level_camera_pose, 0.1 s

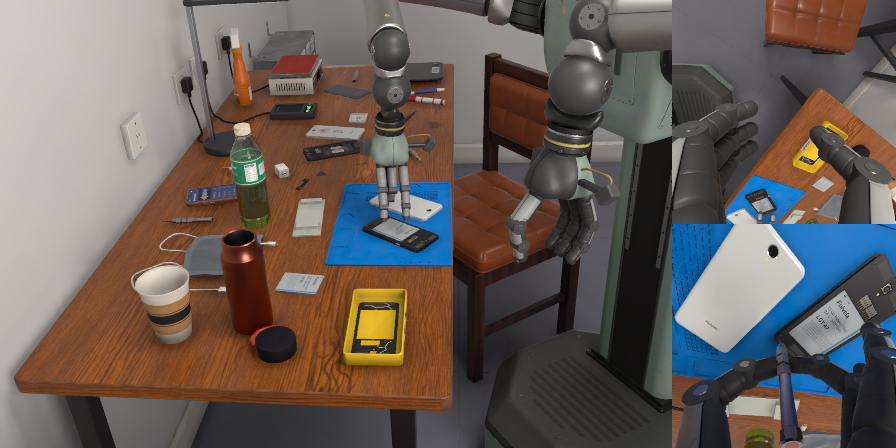R 49 711 1348, -9 100 -2, 16 0 -99, 5, tips 0 -13 129, 23 81 144, 0 10 131, -23 81 144. L 245 554 862, -16 98 -8, -90 -18 -40, 52, tips 0 36 145, 23 -34 146, 0 -34 146, -23 -34 146. Base. Camera 770, -4 49 87, 100 8 0
R512678587491600498516500401005t500500500i500500500m500500500r500500500 L561638466484598492410482460052t500500500i500500500m500500500r500500500 B500500500

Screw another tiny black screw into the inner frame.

R512678587492600503465500407000t500522483i500501500m500467467r500501500
